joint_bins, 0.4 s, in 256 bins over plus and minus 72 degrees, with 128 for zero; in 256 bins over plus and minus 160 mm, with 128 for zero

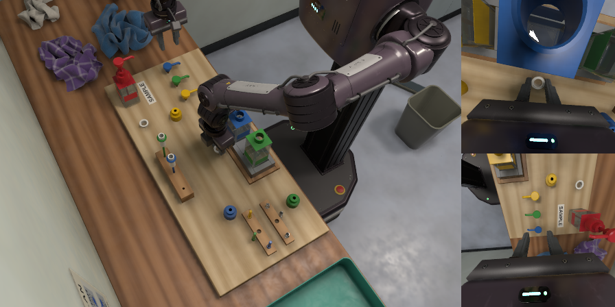R joints 120 55 -126 109 -74 12 51, 457 -281 224, 0 0 -100, 100 1 0, 36. L joints 94 6 -127 83 -54 12 -4, 455 18 54, -8 -1 -100, -13 99 0, 27. Torso joints 794. Base. Camera 770 558 1168, -26 -40 -88, -86 50 3

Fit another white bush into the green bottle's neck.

120 105 137 114 130 133 138 73 141 139 138 146 117 130 140 41 128 128 128 128
